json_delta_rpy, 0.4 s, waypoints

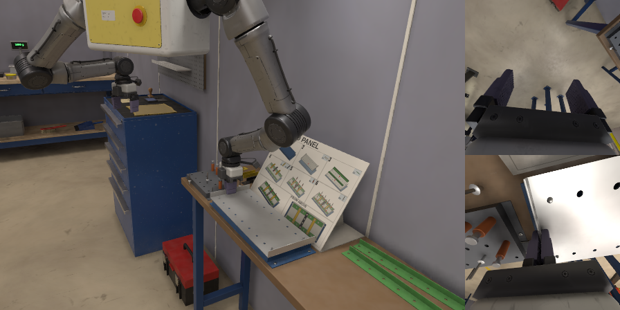R 270 -120 49, -2 -3 -100, -50 -86 3, 3. L 264 411 291, 0 0 -100, 0 -100 0, 94. Base. Camera -724 -710 625, 81 48 -35, 52 -85 3

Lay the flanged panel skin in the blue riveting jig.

{"right": {"position": {"x": -0.5, "y": -1.3, "z": -5.9}, "rotation": {"roll": -0.6, "pitch": 0.2, "yaw": -0.4}, "grip": 0.00}, "left": {"position": {"x": 0.0, "y": -0.1, "z": 0.0}}}
